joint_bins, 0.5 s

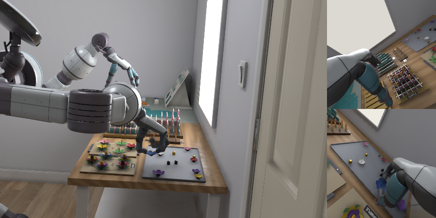R joints 128 29 -95 116 54 -73 75, 696 82 52, 0 0 -100, 94 33 0, 20, tips 24 29 134, 25 85 135, 9 54 86. L joints 23 67 57 117 79 -101 7, 501 623 243, 0 0 -100, -100 0 0, 119, tips 21 14 152, 30 -130 154, 6 -130 154. Torso joints 276. Camera 742 -1548 538, -1 98 -18, 100 2 7

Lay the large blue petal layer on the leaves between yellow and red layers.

129 104 130 144 127 115 143 38 128 128 128 128 128 128 128 128 128 128 128 128 128 128 128 128 255 128 128 128 128 128 128 128 128 128 128
